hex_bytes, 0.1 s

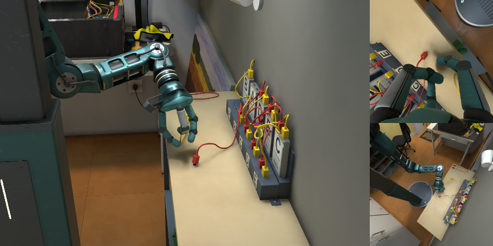R -2 626 1051, 25 92 -30, -28 36 89, 23, tips 0 16 118, 19 11 153, -18 11 152. Base. Camera 688, 0 48 88, 100 0 0

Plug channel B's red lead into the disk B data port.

80081B82489C83176FD78800800800800800800800800800800800800
